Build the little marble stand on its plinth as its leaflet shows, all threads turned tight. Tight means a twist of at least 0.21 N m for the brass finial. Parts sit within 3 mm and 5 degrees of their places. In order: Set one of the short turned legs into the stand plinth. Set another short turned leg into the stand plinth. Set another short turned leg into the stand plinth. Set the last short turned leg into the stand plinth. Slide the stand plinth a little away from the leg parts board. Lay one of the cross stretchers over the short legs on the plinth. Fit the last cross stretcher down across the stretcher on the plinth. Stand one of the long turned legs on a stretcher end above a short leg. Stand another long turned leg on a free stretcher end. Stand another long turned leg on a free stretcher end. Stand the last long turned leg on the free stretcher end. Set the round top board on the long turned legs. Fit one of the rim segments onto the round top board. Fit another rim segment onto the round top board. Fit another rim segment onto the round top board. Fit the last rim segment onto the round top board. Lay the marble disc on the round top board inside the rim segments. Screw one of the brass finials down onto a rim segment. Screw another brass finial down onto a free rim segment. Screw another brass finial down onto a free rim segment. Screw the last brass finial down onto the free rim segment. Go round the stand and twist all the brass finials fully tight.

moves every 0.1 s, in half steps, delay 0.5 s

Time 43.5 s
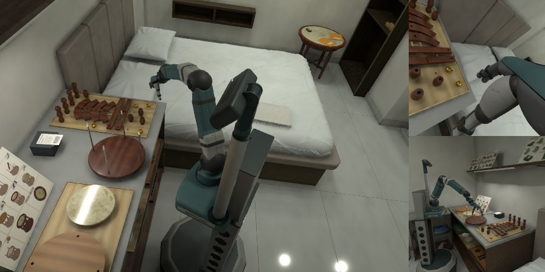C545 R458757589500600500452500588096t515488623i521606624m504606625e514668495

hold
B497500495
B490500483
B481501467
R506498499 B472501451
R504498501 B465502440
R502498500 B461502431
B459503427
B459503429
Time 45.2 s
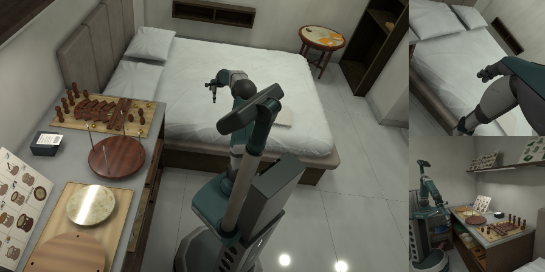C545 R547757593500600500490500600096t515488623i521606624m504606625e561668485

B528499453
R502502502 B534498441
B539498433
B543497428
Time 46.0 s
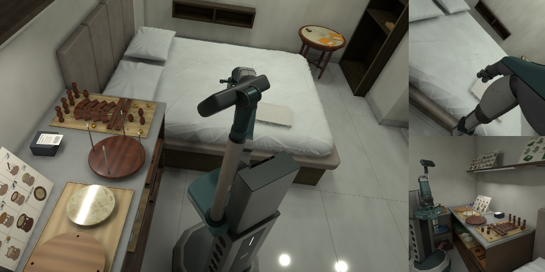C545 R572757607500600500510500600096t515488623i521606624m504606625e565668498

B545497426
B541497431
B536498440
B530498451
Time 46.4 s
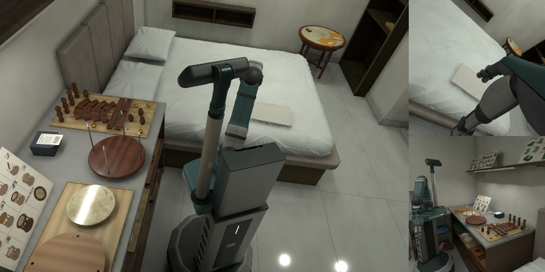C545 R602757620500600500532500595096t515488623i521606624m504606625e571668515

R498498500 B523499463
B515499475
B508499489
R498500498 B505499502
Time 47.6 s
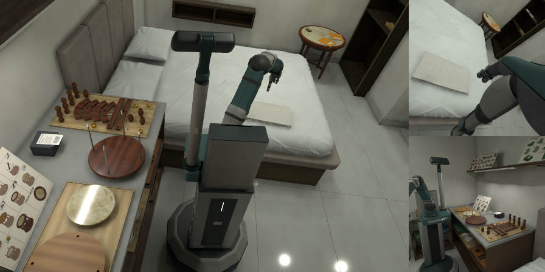C545 R632757638500600500551500586096t515488623i521606624m504606625e579668542

B548503582
B547503581
R500500500 B545503578
B542503573
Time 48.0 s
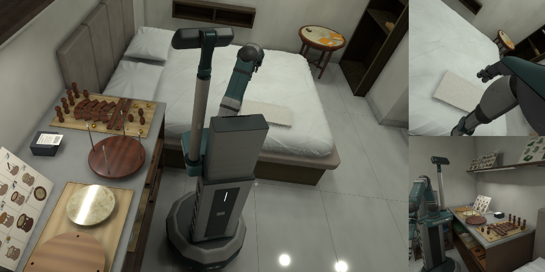C545 R598757666500600500533500594096t515488623i521606624m504606625e565668562

B538503565
B533502556
B526502543
R504498497 B518501531
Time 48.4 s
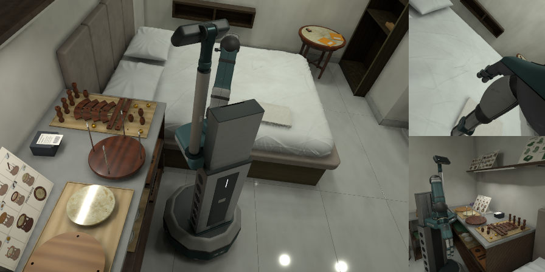C545 R552757690500600500511500599096t515488623i521606624m504606625e545668581

B511501517
hold
R502500502
hold
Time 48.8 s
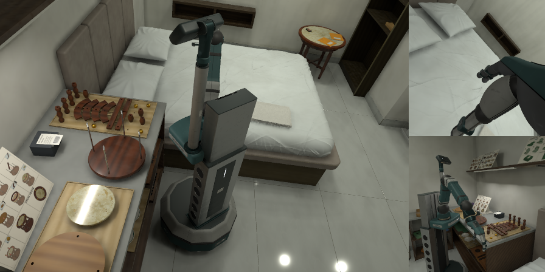C545 R517757701500600500494500600096t515488623i521606624m504606625e527668591

hold
hold
R500500500
hold
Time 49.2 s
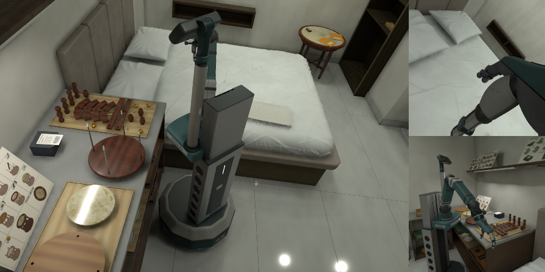C545 R510757702500600500491500600096t515488623i521606624m504606625e524668593

Ri501500500m501500500
Ri502500500
Rm502500500
Ri502500500
hold
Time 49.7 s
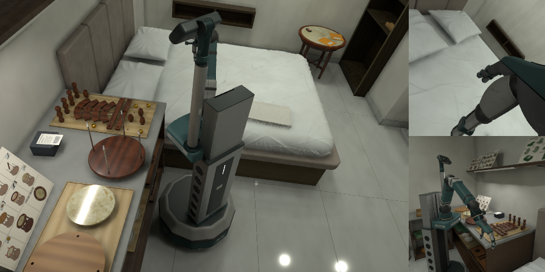C545 R511757702500600500491500600096t515488623i522605624m505606625e524668593

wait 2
R495500491500498500500t500503501i500496501m500496500
R485502480502494498500t500511501i500485501m500488500
R471504464501488496500t500511501m500488500
R458506445501482494500t500513500i500489500m500488500
R446508427503476492500t500511500i500490500m500488500
R436510414505472491500t500512500i500489500m500488500
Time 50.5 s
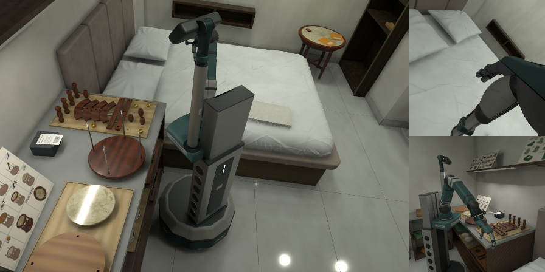C545 R511757701500600500491500600096t515488623i524605625m506606625e524667593

R429510409505470491500t500503500i500496500m500493500
R427510407505468491500t500509500i500498500
R427510405505466491500t500504500i500498500m500496500
R427510405505466491500
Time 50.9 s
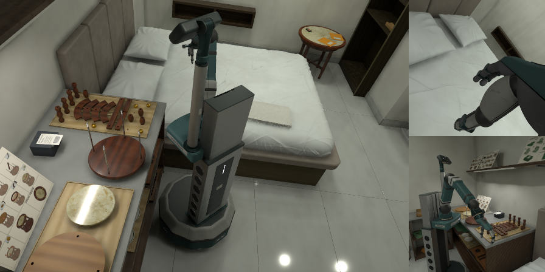C545 R503758691504600502479499598071t515503624i524588626m506590625e522663586

R427510405505464491500t500504500
R425512405505464491500t501515498i499492499m500493498
R427512405505464493500t500504500i500497500m500497500
R427510407505462493500t500497500i500501500m500501500
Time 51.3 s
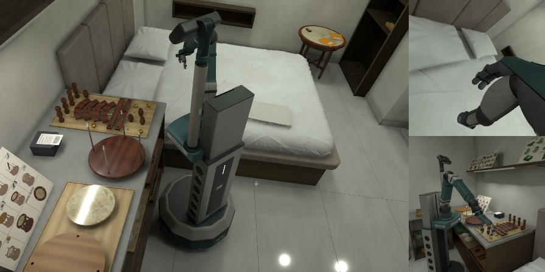C545 R489760672510599509457496590055t515512625i524582626m506583625e520658573

R429510409507462493500
R429510411507462493500
R432510412507462493500t500498500
R434510412507462495500
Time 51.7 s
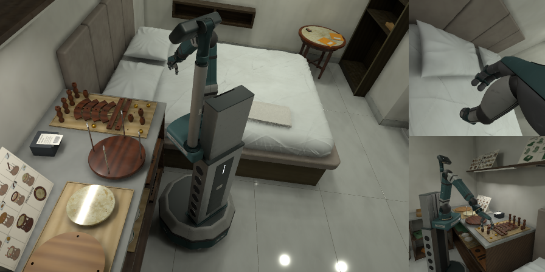C545 R475762653513598517435496576039t516522624i523575625m506576624e520656563

R434510414507462495500
R434508414507462495500
R436510414507462495500
R436510416508462497500
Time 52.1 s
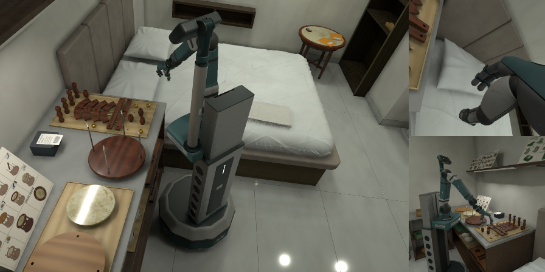C545 R461765633513595527415496552050t515514624i524579625m506580625e521655556

R438510416508462497500
R438508414508462497500
R438508414508462497500
R438510416508464499500
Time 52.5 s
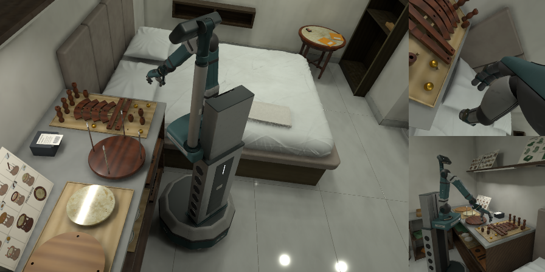C545 R450766619508593535405497530050t515514624i524579625m506580625e521654553

R445510425508468499500
R455508435506472499500
R467504452504480499500
R478502469502488500500
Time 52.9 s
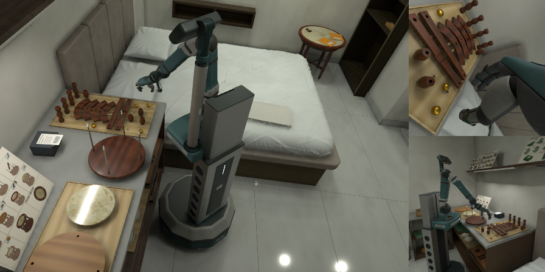C545 R437768601499590543400499500050t515514624i524579625m506580625e519655552

R488502484
hold
hold
hold
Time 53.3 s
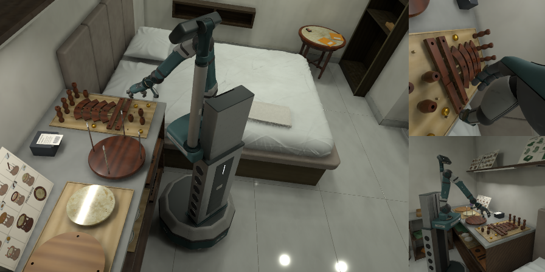C545 R429769590493588546401500484050t515514624i524579625m506580625e515655552

hold
hold
R502506502
R503516506
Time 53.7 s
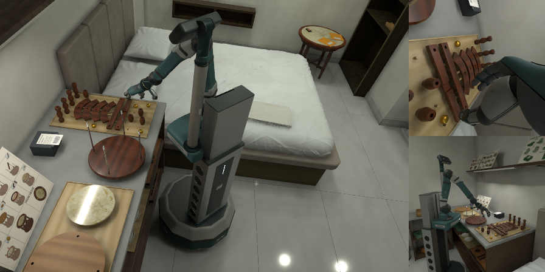C545 R428770588491588546402500481050t515514624i524579625m506580625e514655552

R505534509500502500500
R510552515500504500500
R513570518500506502500
R515580522500508500500
R515574520500506500500
R512560516500506500500
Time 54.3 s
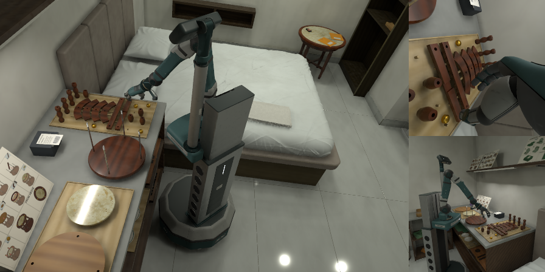C545 R429773589492588546402500482050t515514624i524579625m506580625e511656553

R510542511
R505526509
R503512506
hold
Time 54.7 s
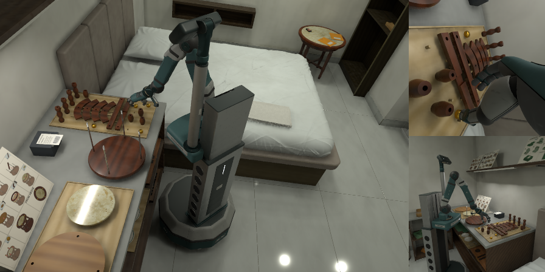C545 R431788593494588546401500487050t515514624i524579625m506580625e498661561

hold
hold
R500506502500500500500
R499514506500502500500
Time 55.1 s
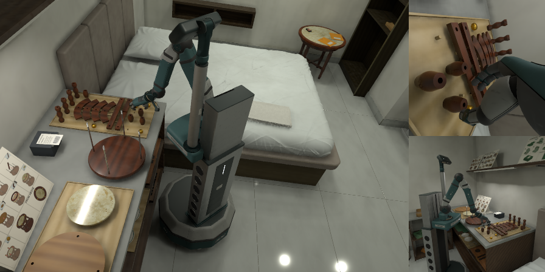C545 R433795595495588547401500488050t515514624i524579625m506580625e492664564

R500528512500504500500
R500540518500504500500
R499544520500504500500
R499542520500504500500
R500534516500504500500
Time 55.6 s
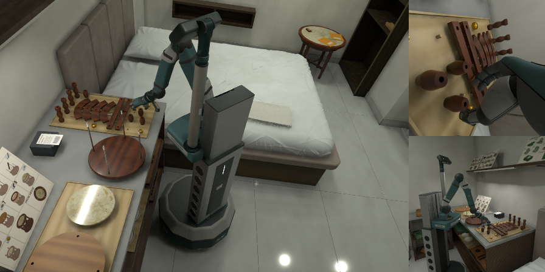C545 R433796596495588547401500489050t515514624i524579625m506580625e490665565

R501522510
R501510504
hold
hold
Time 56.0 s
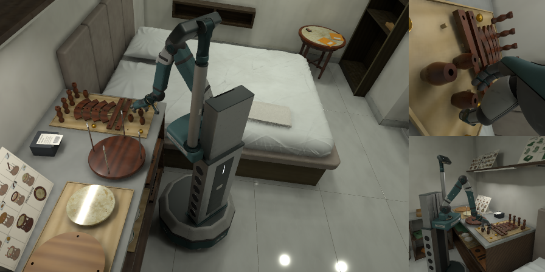C545 R432805599497588547400500492050t515514624i524579625m506580625e483671570

Rt500505500i500495500m500495500
hold
Rt500505500i500495500
Rt500504500i500495500m500495500
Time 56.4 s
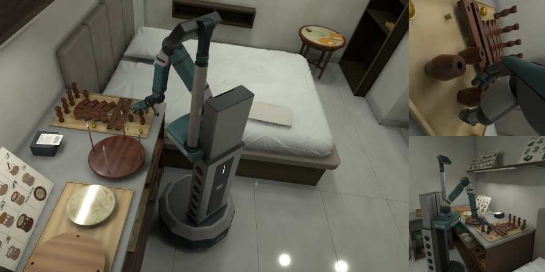C545 R432808601497588547400500493050t515514624i524579625m506580625e480673572

Rt500504500i500495500
Rt500504500i500495500m500495500
Rt500504500i500495500m500495500
Rt500504500i500494500
Rt500499500i500499500m500496500
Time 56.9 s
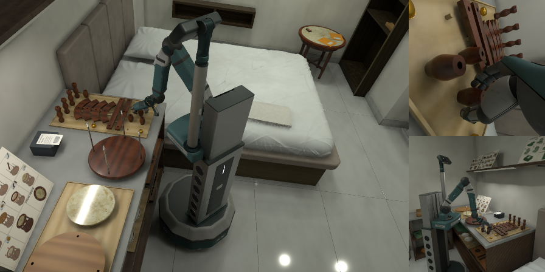C545 R432808601497588547400500493040t515519624i524574626m506574625e480673572

Rt500502500i500498500m500499500
Rt500508498i499497499m500498499
Rt501514497i499494498m500497498
Rt501512497m500496498
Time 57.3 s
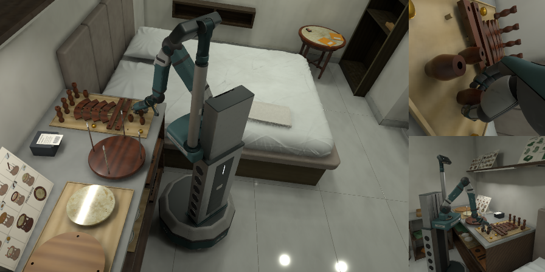C545 R432808601497588547400500493031t515523624i524569626m506569625e480673572

Rt501512498i500494499m500495499
hold
Ri499493499m500494499
Rm500494498
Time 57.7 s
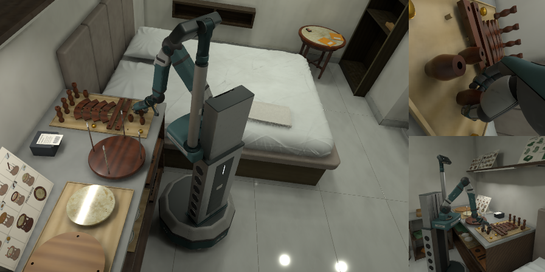C545 R432808601497588547400500493029t515523624i524568626m506568625e480673572

R500498500t501512497
R500490500i499493498
R500478500t501513497m500494498
R500454498
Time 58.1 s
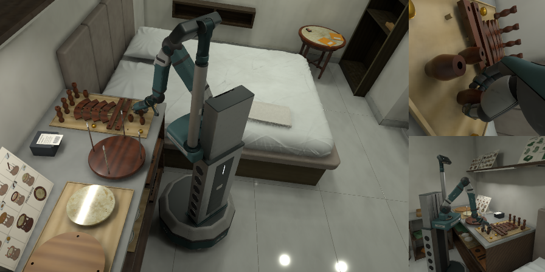C545 R432808601497588547400500493028t515525624i524567626m506568625e480673572

R497434492500498500500
R490418473500492500500
R484412454500486500500
R475418433500482500500
